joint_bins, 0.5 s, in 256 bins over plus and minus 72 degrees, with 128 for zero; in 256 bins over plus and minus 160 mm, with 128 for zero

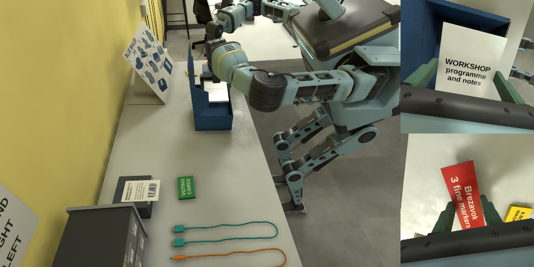R joints 123 59 -104 101 -90 79 -89, 509 -345 844, 0 0 -100, 76 66 0, 48. L joints 123 16 -91 87 -82 81 -20, 522 1 923, -2 -17 -98, -100 2 1, 104. Torso joints 377. Base. Camera 588 888 1527, 1 -71 -70, -100 2 -3

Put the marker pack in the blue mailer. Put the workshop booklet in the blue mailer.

128 128 128 128 128 128 128 85 117 125 123 122 119 119 125 210 128 128 128 128
